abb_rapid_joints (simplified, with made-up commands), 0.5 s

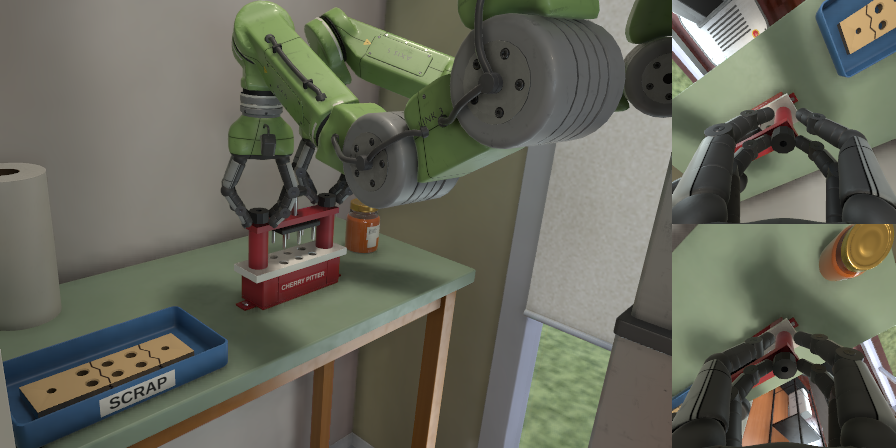R joints -24 -13 81 38 130 134 -82, 477 -20 965, 0 0 -100, -55 -84 0, 20, tips 18 -17 147, 18 19 147, -18 22 147, -18 -21 147. L joints -8 -22 67 71 113 156 -2, 449 143 965, 0 0 -100, 54 84 0, 23, tips 19 20 147, 18 -19 147, -18 -21 147, -18 21 147. Torso joints 778. Base. Camera -201 660 1246, 65 -68 -33, -71 -70 6
T_ROB_R: MoveAbsJ [-24.2,-13.4,80.9,38.3,130.0,134.0,-82.3], v10, fine, tool0;
T_ROB_R: g_MoveTo 20.2;
T_ROB_R: Set_thumb [18.4,-17.4,146.5];
T_ROB_R: Set_index [18.4,18.8,146.7];
T_ROB_R: Set_middle [-18.4,22.0,147.1];
T_ROB_R: Set_ring [-18.4,-20.9,146.9];
T_ROB_L: MoveAbsJ [-8.5,-22.4,67.5,71.2,112.6,156.4,-1.7], v10, fine, tool0;
T_ROB_L: g_MoveTo 23.0;
T_ROB_L: Set_thumb [18.5,20.3,146.8];
T_ROB_L: Set_index [18.4,-18.7,146.8];
T_ROB_L: Set_middle [-18.4,-21.3,147.2];
T_ROB_L: Set_ring [-18.4,20.7,147.2];
Set_torso [777.6];
Set_base [0.0,0.0,0.0];

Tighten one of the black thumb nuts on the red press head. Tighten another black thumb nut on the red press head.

T_ROB_R: MoveAbsJ [-23.8,-14.7,76.6,46.8,126.1,139.8,-50.3], v80, fine, tool0;
T_ROB_R: g_MoveTo 0.0;
T_ROB_R: Set_thumb [18.4,-2.7,140.2];
T_ROB_R: Set_index [18.4,-3.8,136.8];
T_ROB_R: Set_middle [-18.4,-3.7,136.9];
T_ROB_R: Set_ring [-18.4,3.5,136.8];
T_ROB_L: MoveAbsJ [-7.1,-23.9,73.9,63.3,119.0,149.2,-33.2], v80, fine, tool0;
T_ROB_L: g_MoveTo 0.0;
T_ROB_L: Set_thumb [18.5,4.7,140.9];
T_ROB_L: Set_index [18.4,3.7,137.8];
T_ROB_L: Set_middle [-18.4,2.5,138.0];
T_ROB_L: Set_ring [-18.4,-2.6,137.9];
Set_base [0.1,0.0,0.0];
